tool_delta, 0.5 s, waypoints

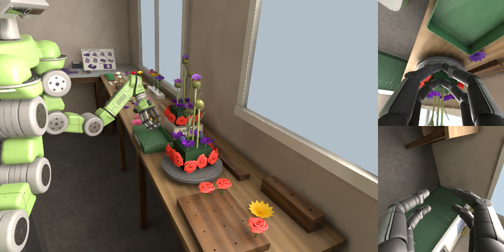R -175 448 160, 71 70 3, 69 -71 12, 44, tips 19 -30 146, 18 30 147, -18 30 147, -18 -30 147. L -160 517 1170, 46 81 -36, 56 5 82, 0, tips 19 8 146, 18 -5 146, -18 -7 146, -18 6 146. Base. Camera 1530, 2 40 92, 100 -4 0

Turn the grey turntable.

R502501499500500500499t500501500i500500500m500500500r500500500 L502502500500500500500t500497499i500503498m500504498r500496498 B497491496
